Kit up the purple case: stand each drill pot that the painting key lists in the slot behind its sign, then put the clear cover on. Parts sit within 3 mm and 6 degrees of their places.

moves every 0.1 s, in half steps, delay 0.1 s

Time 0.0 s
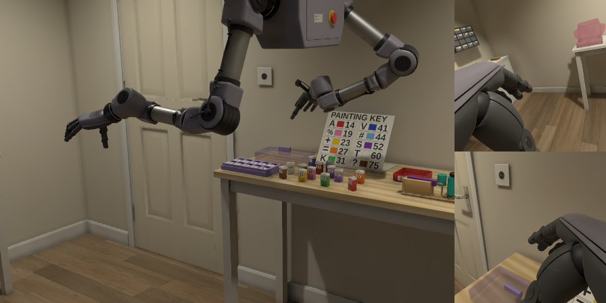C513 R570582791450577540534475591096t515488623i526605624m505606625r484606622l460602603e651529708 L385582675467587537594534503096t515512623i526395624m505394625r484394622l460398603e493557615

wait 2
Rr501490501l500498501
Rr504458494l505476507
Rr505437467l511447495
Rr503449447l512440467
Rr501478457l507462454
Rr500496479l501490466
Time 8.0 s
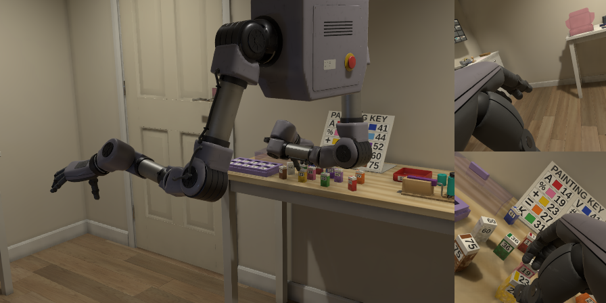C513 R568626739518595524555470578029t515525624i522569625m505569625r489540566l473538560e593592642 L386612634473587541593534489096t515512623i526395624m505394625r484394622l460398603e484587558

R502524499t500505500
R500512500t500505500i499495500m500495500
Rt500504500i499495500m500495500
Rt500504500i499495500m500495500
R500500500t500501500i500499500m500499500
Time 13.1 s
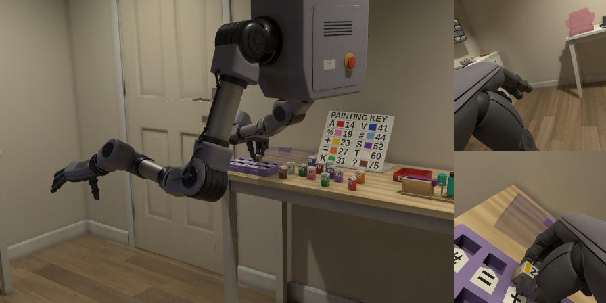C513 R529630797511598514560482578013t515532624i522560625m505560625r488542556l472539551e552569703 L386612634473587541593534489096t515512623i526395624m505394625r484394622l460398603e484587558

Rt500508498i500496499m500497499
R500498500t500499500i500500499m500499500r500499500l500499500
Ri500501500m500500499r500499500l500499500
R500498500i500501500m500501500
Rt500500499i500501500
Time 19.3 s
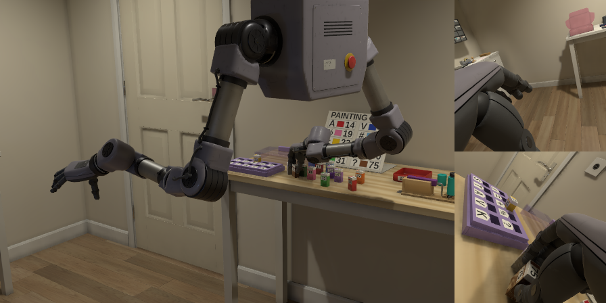C513 R564632757489594533470465589028t515525624i522568625m505568625r489540566l473538559e629584658 L386612634473587541593534489096t515512623i526395624m505394625r484394622l460398603e484587558

R500486500t501517495i499493498m500492497l500500497
R500470500t501516496i499492498r500500497
R500446500r500500497l500500498
R499430503502496499500l500500498
R491430512503488498500r500500497l500500498
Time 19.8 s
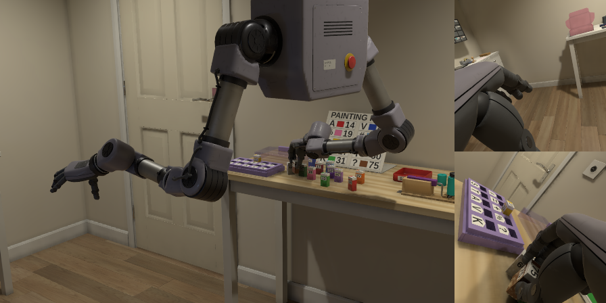C513 R565627757489594533470465589024t515528624i522567625m505567625r489540562l473538556e631583659 L386612634473587541593534489096t515512623i526395624m505394625r484394622l460398603e484587558

R481442523504478495500
R471460536506472494500r500501497l500501498
R464476545508468493500
R460490550510466494500
R458496551510466494500r500501499l500501498
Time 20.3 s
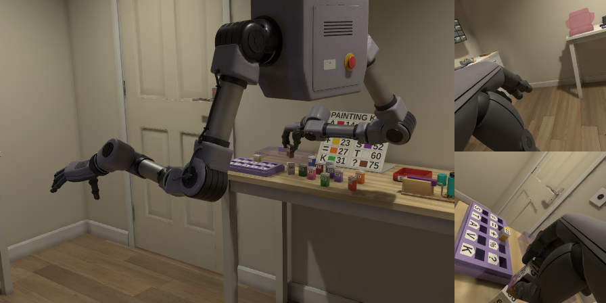C513 R559614764486593535452463579024t515528624i522567625m505567625r488541558l473538553e635579671 L386612634473587541593534489096t515512623i526395624m505394625r484394622l460398603e484587558

R456504552508466493500
R458510551508466493500
R462522546509470495500r500501499l500501499
R472536538507476496500
R483542522
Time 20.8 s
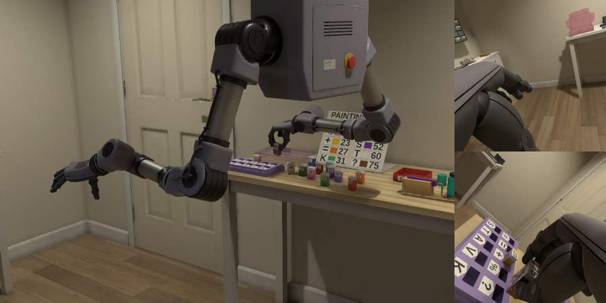C513 R548616778480591537429461558024t515528624i522567625m505567625r488542556l472540551e626581683 L386612634473587541593535489096t515512623i526395624m505394625r484394622l460398603e484587558

R494538506
R499524498
R502510499
hold
hold
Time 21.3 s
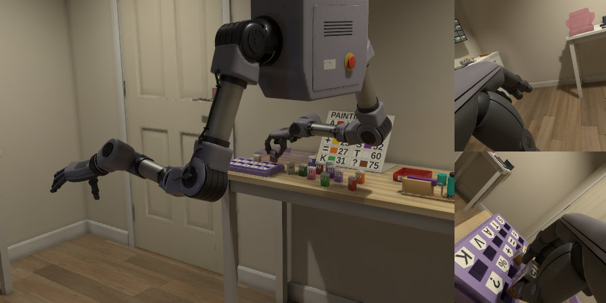C513 R546623780479590537425461554024t515528624i522567625m505567625r488543556l472540550e621583684 L386612634473587541593534489096t515512623i526395624m505394625r484394622l460398603e484587558

hold
hold
R500502500499496498500
R500506500500492496500
R500508500499488494500
R500510500498488492500
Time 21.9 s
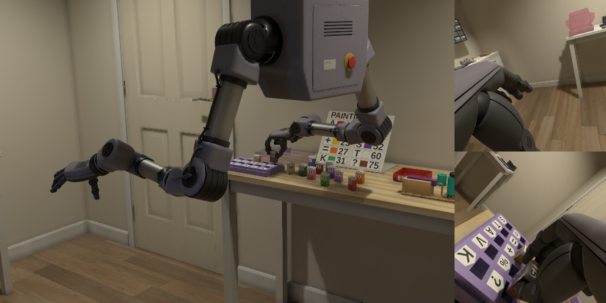C513 R546624780479591536423462552024t515528624i522567625m505567625r488543556l472540550e621582685 L386612634473587541593534489096t515512623i526395624m505394625r484394622l460398603e484587558

R501510497
R501508497497498499500
R502510499491500501500
R501508506488500500500
R500508507487498501500
